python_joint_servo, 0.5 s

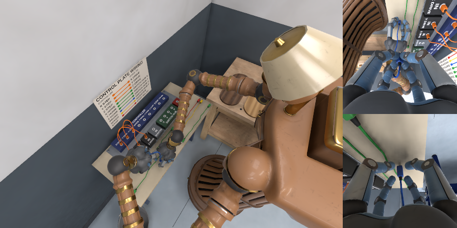R joints 9 75 -110 112 45 -60 3, 493 238 38, 22 41 -89, -43 86 29, 42, tips 0 -31 179, 31 0 178, 0 31 179, -31 0 179. L joints 83 80 -80 124 112 -86 -99, 501 315 304, -4 -50 -86, 76 54 -35, 9, tips 0 14 178, 14 0 178, 0 -14 178, -14 0 178. Torso joints 393. Base. Camera 230 510 1221, 28 -46 -84, -86 -50 -1
right.servo_j([0.164, 1.313, -1.921, 1.953, 0.790, -1.043, 0.045])
right.gripper.move(0.042)
right.move_thumb(0.000, -0.031, 0.179)
right.move_index(0.031, 0.000, 0.178)
right.move_middle(0.000, 0.031, 0.179)
right.move_ring(-0.031, 0.000, 0.179)
left.servo_j([1.455, 1.400, -1.388, 2.161, 1.955, -1.505, -1.725])
left.gripper.move(0.009)
left.move_thumb(0.000, 0.014, 0.178)
left.move_index(0.014, 0.000, 0.178)
left.move_middle(0.000, -0.014, 0.178)
left.move_ring(-0.014, 0.000, 0.178)
torso.move(0.393)
base.move(0.000, 0.000, 0.000)

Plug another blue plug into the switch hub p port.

right.servo_j([0.114, 1.283, -1.897, 1.960, 0.730, -1.201, 0.225])
right.move_index(0.031, 0.001, 0.178)
right.move_ring(-0.031, 0.000, 0.178)
left.servo_j([1.453, 1.401, -1.388, 2.161, 1.955, -1.505, -1.724])
left.gripper.move(0.000)
left.move_thumb(0.000, -0.014, 0.157)
left.move_index(-0.028, 0.000, 0.143)
left.move_middle(0.000, 0.028, 0.143)
left.move_ring(0.026, 0.000, 0.144)
